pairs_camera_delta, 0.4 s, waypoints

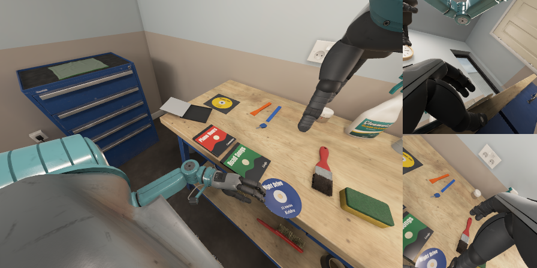R 190 -45 223, 0 71 71, 68 -52 52, 96, tips 15 -12 123, 21 106 124, 4 106 125. L 162 200 414, 84 55 5, -39 53 76, 44, tips 15 -18 124, 21 -76 126, 4 -76 125. Camera 436, 0 -71 -71

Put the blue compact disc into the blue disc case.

R: position x=+0 y=+0 z=+0 | L: position x=+25 y=+1 z=-2 rotation rx=+0.0 ry=+0.4 rz=+0.3 grip=-12 thumb thumb_x=+0 thumb_y=-6 thumb_z=+0 index index_x=+0 index_y=+8 index_z=-1 middle middle_x=+0 middle_y=+6 middle_z=+0
